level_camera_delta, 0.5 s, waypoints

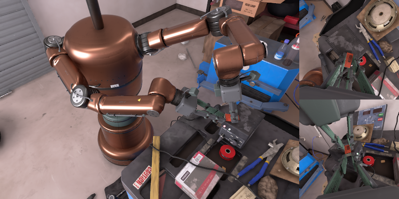R 257 608 473, 89 43 -16, -18 0 -98, 19. L 308 592 464, 33 94 -6, -18 0 -98, 22. Camera 718, -3 73 69, 100 3 0

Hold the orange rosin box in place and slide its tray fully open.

R475500505500500500497 L499500501500500500496
